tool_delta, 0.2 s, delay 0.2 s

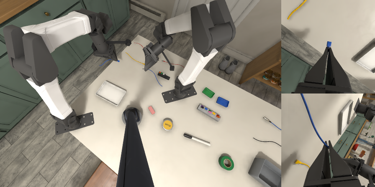R 34 557 365, -73 55 -40, -25 -77 -59, 5. L -141 539 421, 4 100 4, -8 4 -100, 4. Camera 619, 0 93 36, 100 0 0

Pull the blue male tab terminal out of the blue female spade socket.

R514498497503506506495 L482506501499490499496
